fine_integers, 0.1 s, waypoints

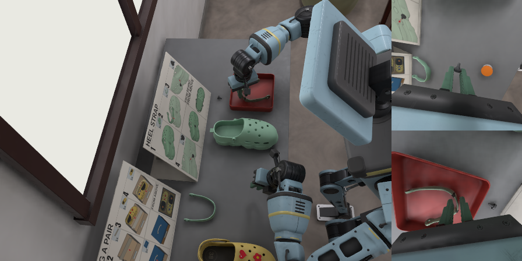R 476 -372 33, 3 -1 -100, 92 39 2, 16. L 441 56 66, 48 -16 -86, -86 11 -50, 15. Base. Camera 475 583 1341, 13 -51 -85, -99 -3 -13
47611,-37193,3334,17244,25891,57,1591,44062,5648,6628,-18223,21240,-6564,1546,0,0,0

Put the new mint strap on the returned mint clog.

48966,-33970,8060,17252,25884,69,1991,44048,5685,6636,-18307,21302,-6539,0,-37,47,0
